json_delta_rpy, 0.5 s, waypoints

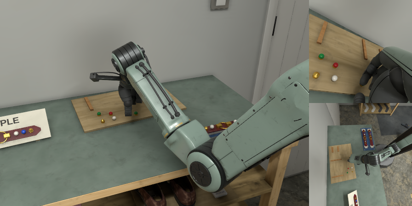R 701 -47 900, -1 -1 -100, 76 -65 0, 8, tips 22 37 129, 24 75 130, 8 52 89, -13 48 80. Base. Camera -10 431 1393, 68 -56 -48, -64 -77 -1

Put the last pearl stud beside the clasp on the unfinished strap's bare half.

{"arm": {"position": {"x": 36.1, "y": 24.7, "z": -20.0}, "rotation": {"roll": 0.1, "pitch": -0.5, "yaw": -3.4}, "middle": {"middle_x": 0.0, "middle_y": 0.0, "middle_z": 0.1}, "ring": {"ring_x": 0.0, "ring_y": 0.0, "ring_z": -0.4}}, "base": {"forward": 0.0, "left": 0.1, "turn_left": 0.1}}
